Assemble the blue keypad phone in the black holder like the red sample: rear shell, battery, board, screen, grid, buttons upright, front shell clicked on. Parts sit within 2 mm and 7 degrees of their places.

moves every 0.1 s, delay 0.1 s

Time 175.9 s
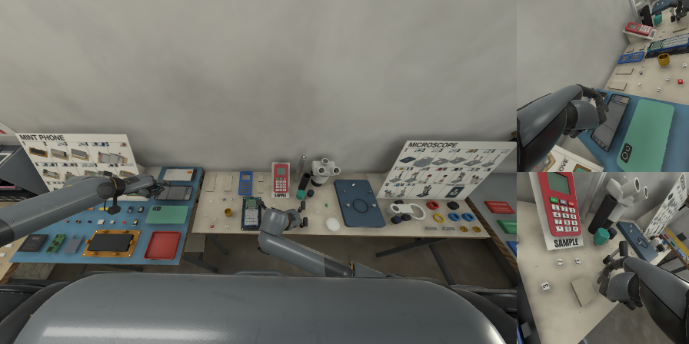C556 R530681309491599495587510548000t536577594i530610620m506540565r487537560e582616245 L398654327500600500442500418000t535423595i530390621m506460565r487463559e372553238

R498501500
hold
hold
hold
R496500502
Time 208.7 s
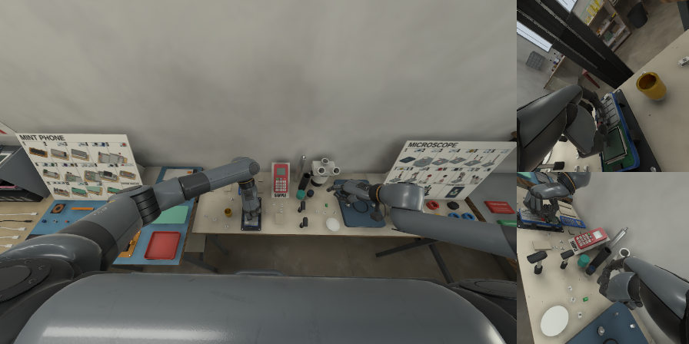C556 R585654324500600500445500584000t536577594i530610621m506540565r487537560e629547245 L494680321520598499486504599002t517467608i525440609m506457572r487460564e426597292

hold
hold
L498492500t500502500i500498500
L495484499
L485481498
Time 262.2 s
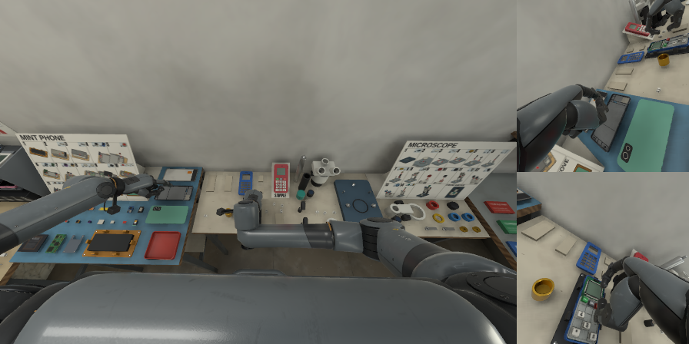C556 R495666324499600500522500597009t517529608i526564609m506543574r487540567e576608276 L398654327500600500442500419000t535423595i530390621m506460565r487463559e373558234

R548488500500512499500e532494487
R551497500500513500500e532493483
R551500500500513500500e531492481
R551501500500513499500e530490481
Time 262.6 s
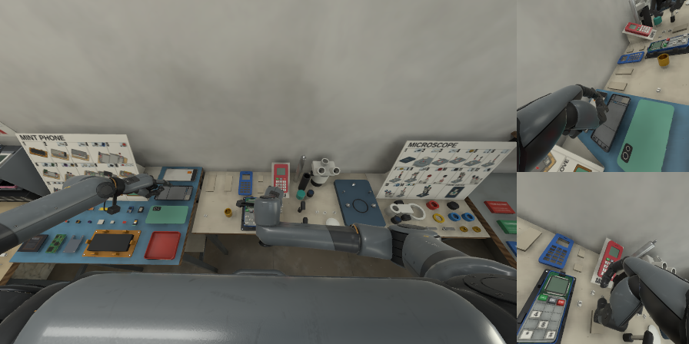C556 R516661324499600500539500592009t517529608i526564609m506543574r487540567e589605271 L397653327500600500442500419000t535423595i530390621m506460565r487463559e373558234

R551501499500513499500e529489482
R552501499499513500500e528487481
R551500500499513500500e526485481
R551500500500513499500e524483482
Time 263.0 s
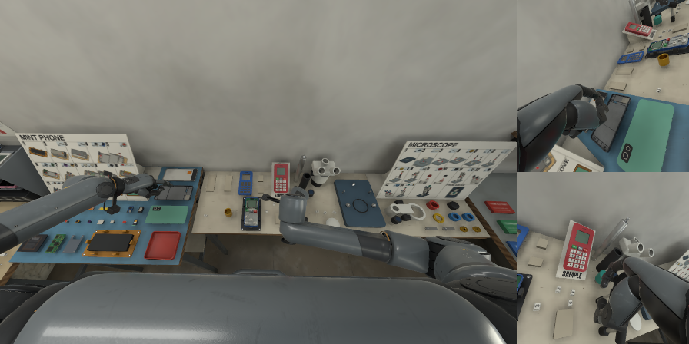C556 R538661323499600500556501583009t517529608i526564609m506543574r487540567e602599262 L398653327500600500442500419000t535423595i530390621m506460565r487463559e373558234

R552501500500513499500e523482482
R551501500500512499500e521482482
R550503500500512499500e518482484
R549509499500512500500e515484486
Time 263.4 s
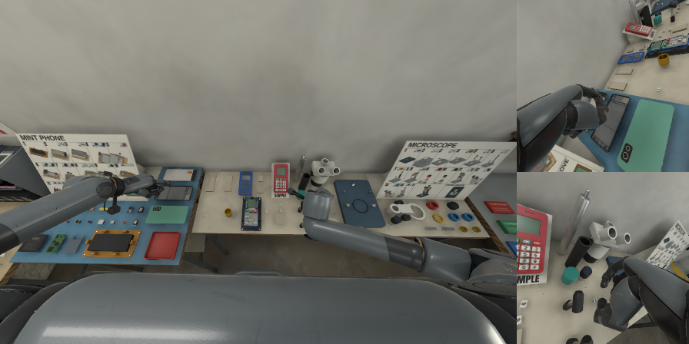C556 R561662323500600500571500570009t517529608i526564609m506543574r487540567e612592254 L397654327500600500442500419000t535423595i530390621m506460565r487463559e373558234

R540523499500510500500e507494489
R530535500500508500500e499504494
R517537500500505499500
R508533500
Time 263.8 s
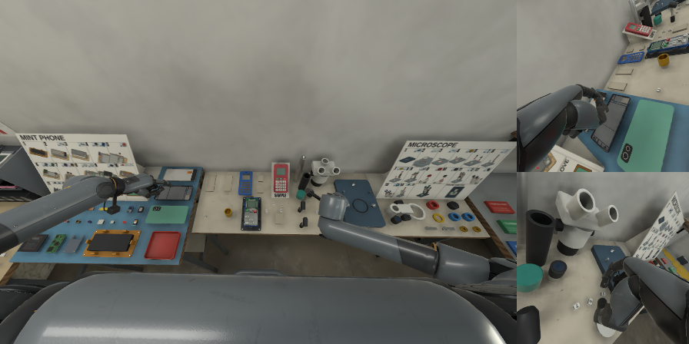C556 R577673323500600500580501560009t517529608i526564609m506543574r487540567e616588249 L397653327500600500442500419000t535423595i530390621m506460565r487463559e373558234

R503525499
R500515499
R499507499
R500502500
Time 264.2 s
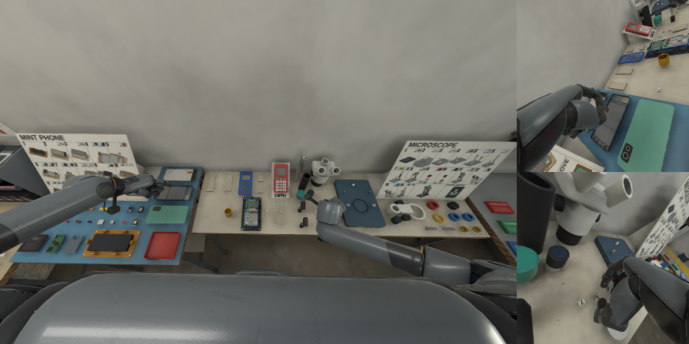C556 R578682323500600500581500559009t517529608i526564609m506543574r487540567e613593249 L397653327500600500442500419000t535423595i530390621m506460565r487463559e373558234

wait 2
R500500500
R502502500
R503503500500499501500
R503504500500498501500
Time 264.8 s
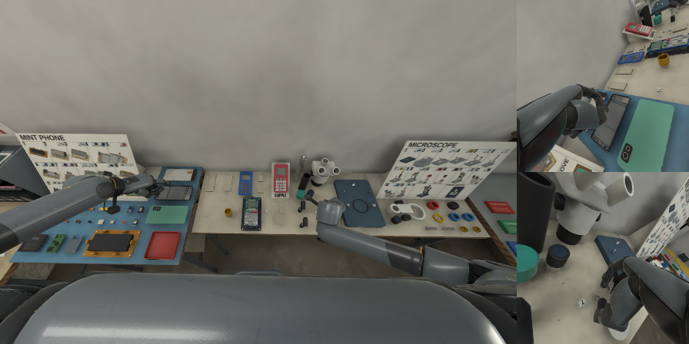C556 R579683323500600500581500559009t517529608i526564609m506543574r487540567e612593249 L398653327500600500442500419000t535423595i530390621m506460565r487463559e373558234

R502505500
R501505500
R500505500
R500506500
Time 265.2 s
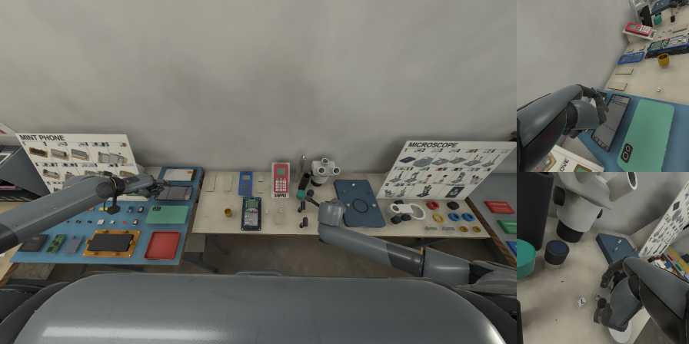C556 R579685323500600500580501561009t517529608i526564609m506543574r487540567e612593249 L397653327500600500442500419000t535423595i530390621m506460565r487463559e373558234

R499506500
R499505500
R500505500
R500500500
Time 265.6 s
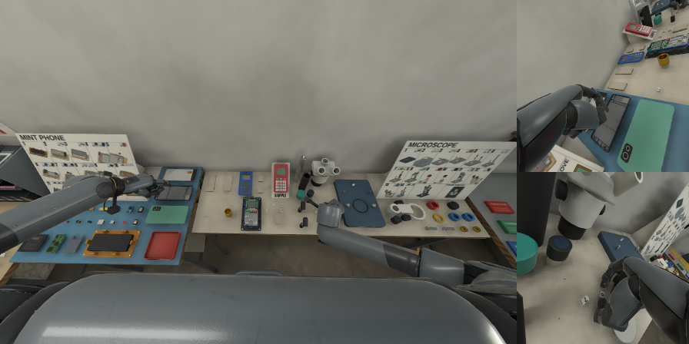C556 R579687323499600500580501561009t517529608i526564609m506543574r487540567e611595249 L397653327500600500442500419000t535423595i530390621m506460565r487463559e373558234

hold
hold
R501500500
hold
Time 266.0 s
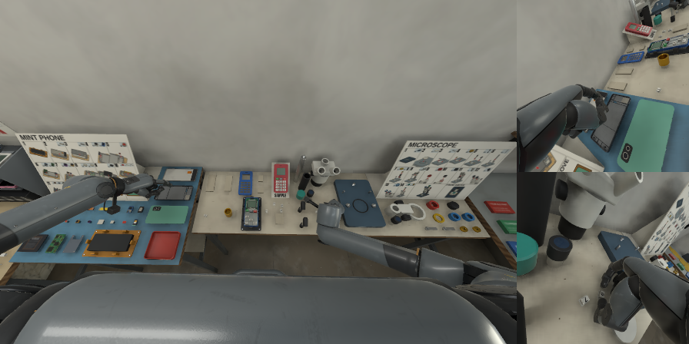C556 R579687323499600500580501561009t517529608i526564609m506543574r487540567e611595249 L397653327500600500442500419000t535423595i530390621m506460565r487463559e373558234

hold
R501498500
R501497500
R500498500
hold
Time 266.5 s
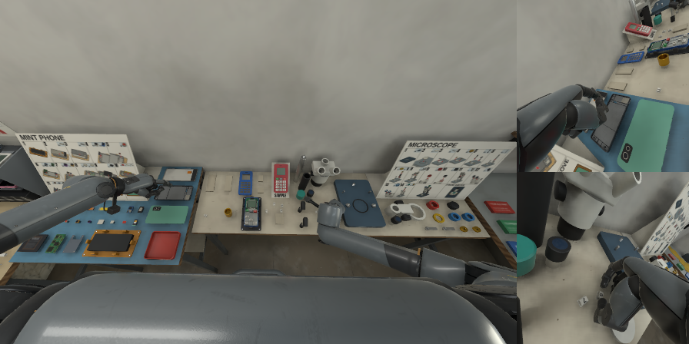C556 R579687323500600500580501560009t517529608i526564609m506543574r487540567e612594248 L397653327500600500442500419000t535423595i530390621m506460565r487463559e373558234

hold
Rt500506500i500495500
R499500501
Rt500505500
Ri500495500
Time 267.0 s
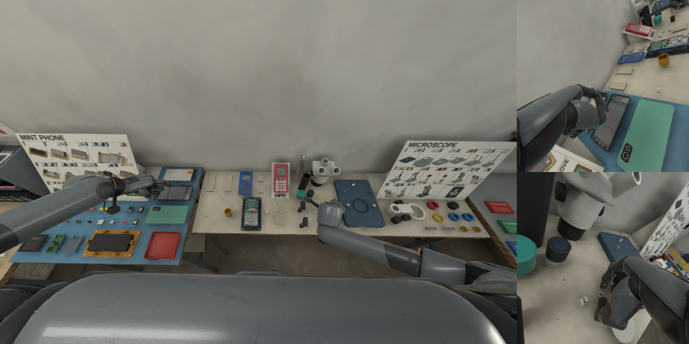C556 R579687323499600500580501560003t517532608i525561609m506543574r487540567e612594249 L397653327500600500442500419000t535423595i530390621m506460565r487463559e373558234

Ri500495500
Rt500499500i500500501
Rt500500499i500499499r500500499
R500499499t501501498i500499498m500500497r500500497
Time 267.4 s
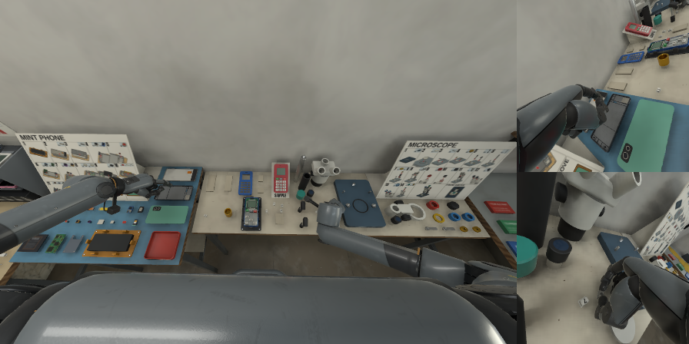C556 R579686323500600500580501560001t517533608i525557609m506543574r487540567e612594249 L397653327500600500442500419000t535423595i530390621m506460565r487463559e373558234

R500498499t501503498i500496498
R500496500t500503499m500500497r500500497
R500495500m500500497r500500497
R500492500m500500497
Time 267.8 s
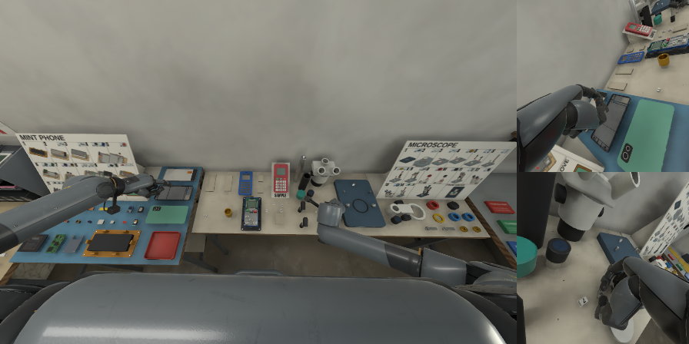C556 R579685323500600500580501560000t518533607i525557609m506544572r487540564e612594248 L397653327500600500442500419000t535423595i530390621m506460565r487463559e373558234

R499486500m500500497r500501498
R496474500500497500500m500500497r500501498
R492464499500493500500
R483459497500487500500e514479500
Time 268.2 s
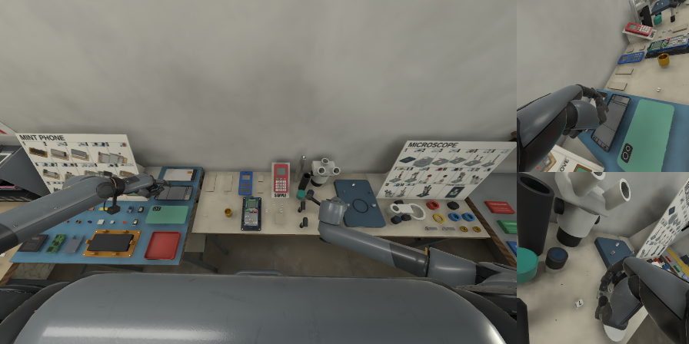C556 R578679323499600500579501562000t517533607i525557609m506544568r487541561e614591247 L397653327500600500442500419000t535423595i530390621m506460565r487463559e373558234

R475459496500481500500e514477503
R468467496500475500500e510481504
R463476495500471500500e507486504
R461484495500470500500e504491505
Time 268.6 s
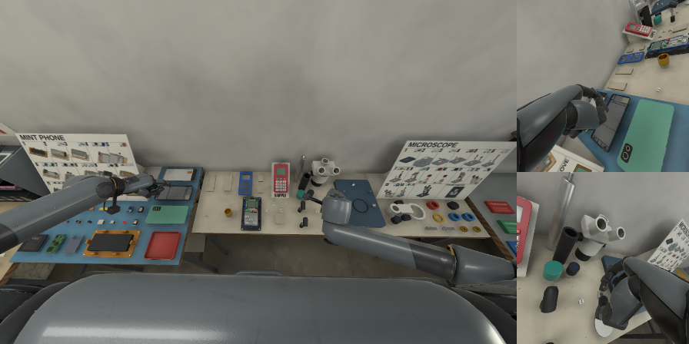C556 R570663322500600500563500578000t517533607i525557609m506544567r487541560e620582248 L397653327500600500442500419000t535423595i530390621m506460565r487463559e373558234

R461490495500470501500e502494506
R462495494500470501500e500497508
R461497495500470501500e499499510
R461499495500470501500e497500512
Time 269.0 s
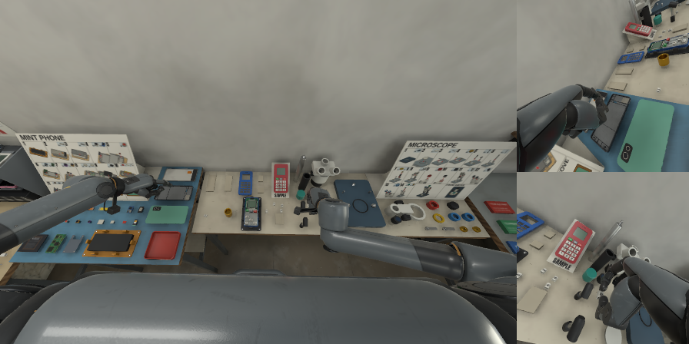C556 R551657319501600500516500599000t517534607i525557609m506544567r487541560e621580251 L397653327500600500442500419000t535423595i530390621m506460565r487463559e373558234

R461500494500470501500e496501514
R461500494500470501500e495501517
R460500495500470501500e494501520
R461500495500470501500e491500524
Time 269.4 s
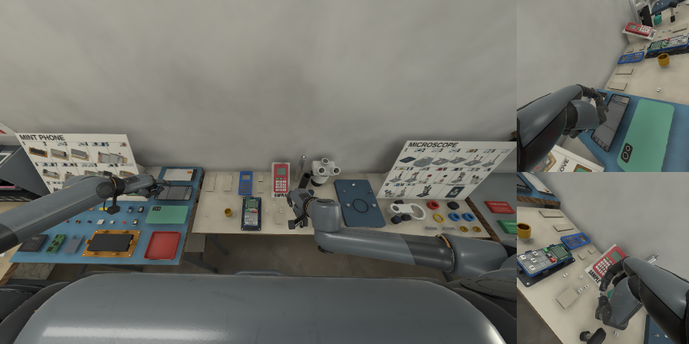C556 R534656317501600500471500596000t517534607i525557609m506544567r487541560e619580257 L397653327500600500442500419000t535423595i530390621m506460565r487463559e373558234

R461501495500470501500
R461501495499470501500
R461501495499469501500
R461504495500470501500
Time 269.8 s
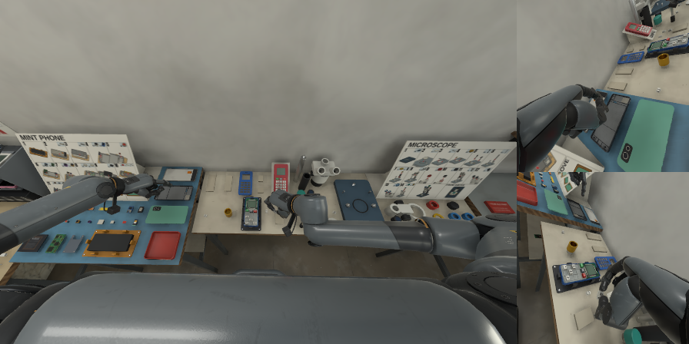C556 R516657314500600500432500573000t517534607i525557609m506544567r487541560e614580269 L397653327500600500442500419000t535423595i530390621m506460565r487463559e373558234

R462509495500471501500
R463519495499471500500
R467528496499474500500e462496540
R477533498500482501500e468503526
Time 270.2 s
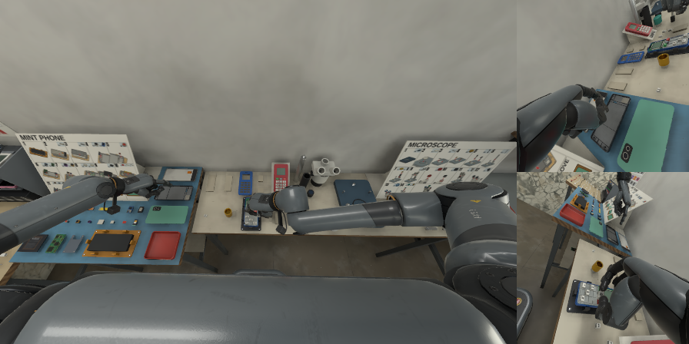C556 R499661312500600500407500536000t517534607i525557609m506544567r487541560e603579286 L397653327500600500442500419000t535423595i530390621m506460565r487463559e373558234

R488532499500491501500
R496525499500496500500
R499516498
R500508499
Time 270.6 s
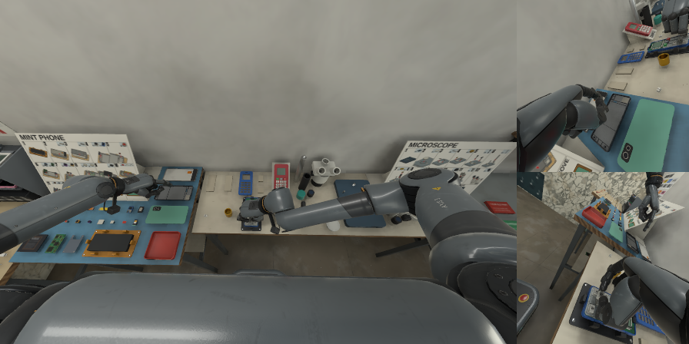C556 R493673311500600500402500518000t517534607i525557609m506544567r487541560e592581293 L398653327500600500442500419000t535423595i530390621m506460565r487463559e373558234

hold
hold
hold
R501501501
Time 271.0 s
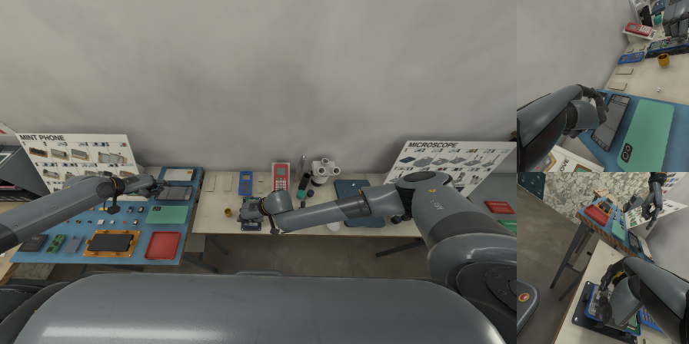C556 R492676311500600500402500518000t517534607i525557609m506544567r487541560e592583293 L398653327500600500442500419000t535423595i530390621m506460565r487463559e373558234

R502502501499500500500
R502504501
R500505501
R500505500
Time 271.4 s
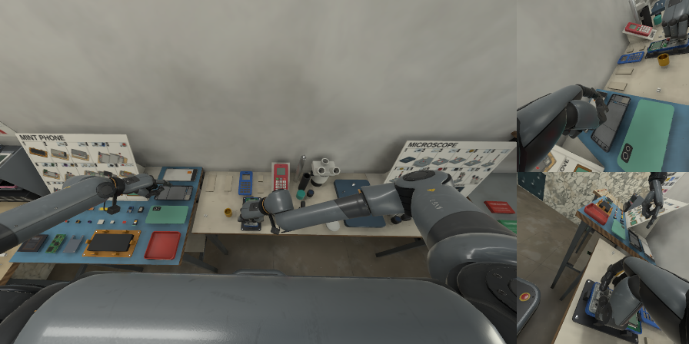C556 R493678312500600499402500518000t517534607i525557609m506544567r487541560e591583293 L397653327500600500442500419000t535423595i530390621m506460565r487463559e373558234

R500504500
hold
R500501499
hold
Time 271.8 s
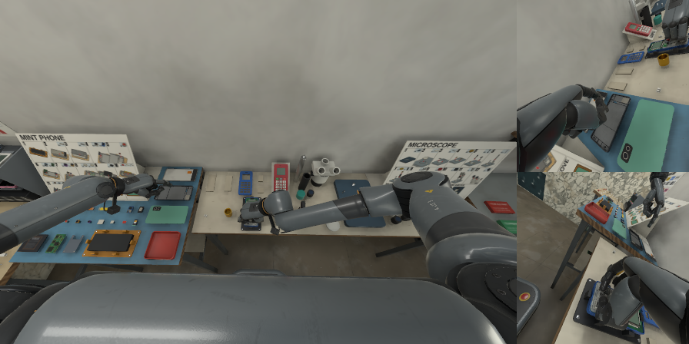C556 R493679312500600499402500518000t517534607i525557609m506544567r487541560e590584293 L397653327500600500442500419000t535423595i530390621m506460565r487463559e373558234

hold
hold
hold
hold
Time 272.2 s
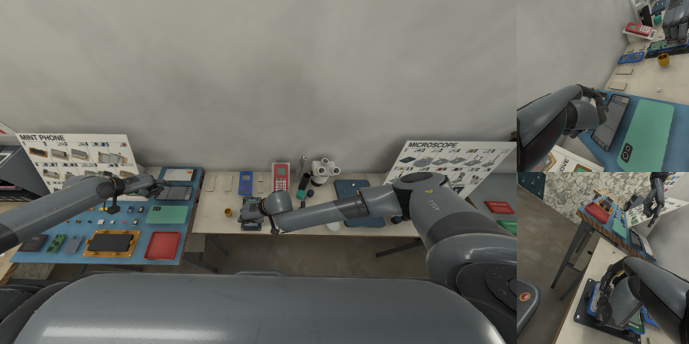C556 R493679312500600499402500518000t517533607i525557609m506544567r487541560e591584293 L397653327500600500442500419000t535423595i530390621m506460565r487463559e373558234

hold
hold
Rt502503499
hold
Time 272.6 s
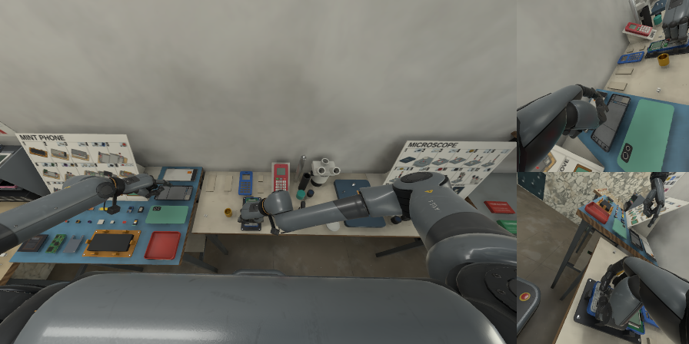C556 R493679312500600499402500518000t517533607i525557609m506544567r487541560e591584293 L398653327500600500442500419000t535423595i530390621m506460565r487463559e373558234

hold
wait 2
Rt501502499i500498499
Rt500501500i500499500
Rt500499500i500501500
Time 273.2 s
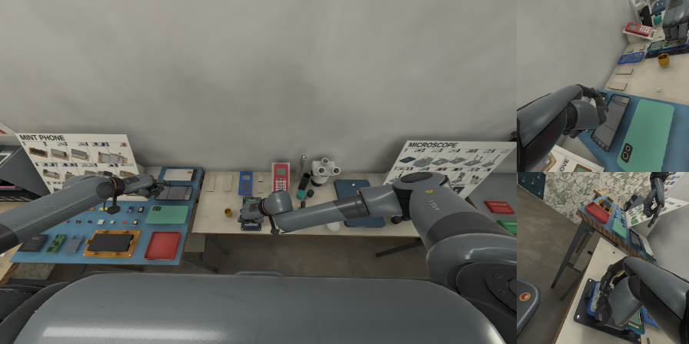C556 R493679312500600499402500518000t518533607i525557609m506544567r487541560e591584293 L398653327500600500442500419000t535423595i530390621m506460565r487463559e373558234

Rt500498500i500502500
Rt500497500i500503500
Rt500497500i500504500
hold
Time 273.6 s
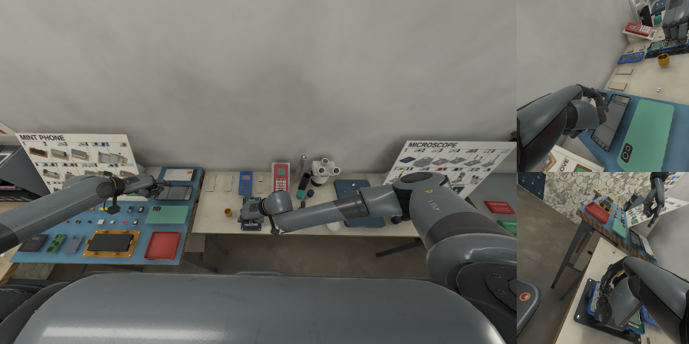C556 R493679312500600499402500518003t518532607i525558608m506544567r487541560e591584293 L397653327500600500442500419000t535423595i530390621m506460565r487463559e373558234

Rt500497501i500503501
hold
Ri500502501
hold
